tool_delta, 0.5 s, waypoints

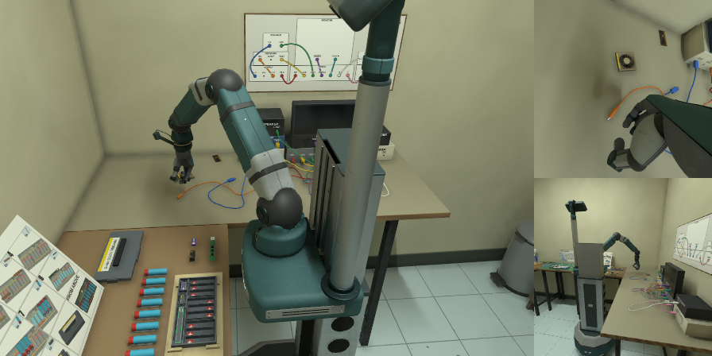R -310 732 1177, -25 79 -56, 35 61 71, 12, tips 17 28 106, 18 67 107, 6 44 74. Base. Camera 1633, 1 51 86, 100 -2 0

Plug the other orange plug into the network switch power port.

R516511505499528611499t500500500i500498501m500500499 B500500500
